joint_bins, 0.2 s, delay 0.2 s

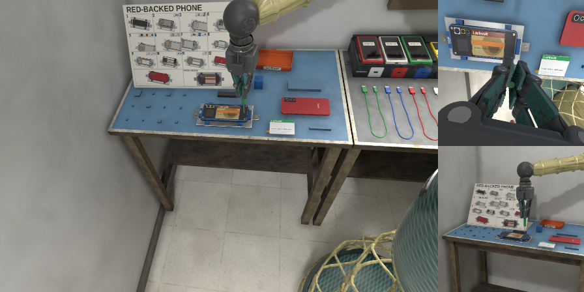R joints 99 35 80 105 96 84 134, 715 -60 976, 0 0 -100, -91 -42 0, 6. Torso joints 648. Base. Camera 271 425 1585, 46 -37 -81, -72 -69 -9

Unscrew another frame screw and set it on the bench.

128 128 128 128 127 128 130 0 128 128 128 128
